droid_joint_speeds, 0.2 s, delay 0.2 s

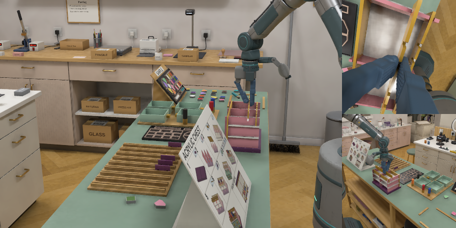R joints 40 31 100 -2 50 -136, 448 -358 1020, -4 0 -100, -99 -13 4, 4. Torso joints 235. Base. Camera 203 1395 1522, 30 -91 -30, -95 -31 -1

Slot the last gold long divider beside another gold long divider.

[0.00, 0.03, 0.02, 0.00, -0.05, 0.00, 1.00, 0.000, 0.000, 0.000, 0.00]
